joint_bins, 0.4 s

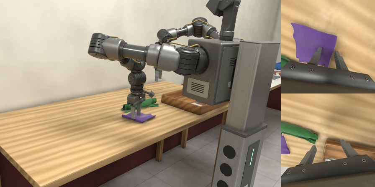R joints 112 9 -120 83 -66 25 -47, 581 -119 962, 0 0 -100, 50 -87 0, 79. L joints 97 38 -119 133 -64 -13 17, 379 238 835, 2 -6 -100, -28 96 -7, 42. Torso joints 701. Base. Camera -612 1110 1346, 71 -64 -28, -65 -75 7

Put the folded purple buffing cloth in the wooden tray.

128 128 128 128 128 128 128 183 125 128 127 125 129 125 125 98 128 128 128 128
